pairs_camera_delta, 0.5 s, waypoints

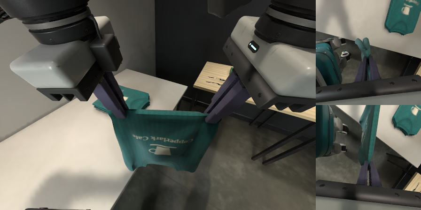R 125 24 244, -6 59 81, 7 -80 59, 6. L -89 14 256, 8 59 80, 8 -81 59, 8. Base. Camera 574, 0 -71 -70

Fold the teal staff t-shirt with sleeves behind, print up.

R: position x=+0 y=+0 z=-1 rotation rx=+0.0 ry=+0.1 rz=+0.0 grip=+1 | L: position x=-1 y=+0 z=+0 rotation rx=-0.3 ry=-0.2 rz=-0.4 grip=-1 | base forward=+0 left=+0 turn_left=-15.2
